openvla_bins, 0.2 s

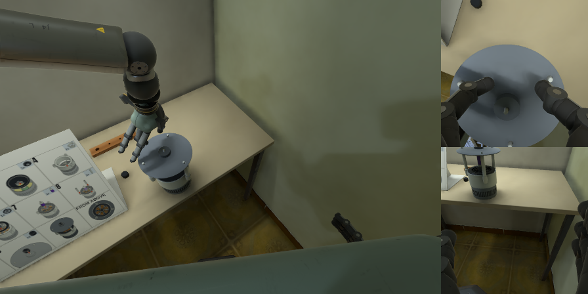R 261 243 499, -64 -47 61, 74 -61 30, 126, tips 0 -75 145, 23 74 147, 0 74 147, -23 74 147. L -222 -38 646, -19 47 86, 58 -65 48, 44, tips 0 32 145, 23 -102 130, 0 -30 147, -23 -100 131. Base. Camera 776, 0 -57 -82

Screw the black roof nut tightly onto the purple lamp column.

128 128 128 128 128 128 255 128 128 128 128 128 128 128 128 128 128 128 128 119 120 132 124 97 72 89 128 128 128 128 128 128 128 128 128 128 129 129 128 128 128
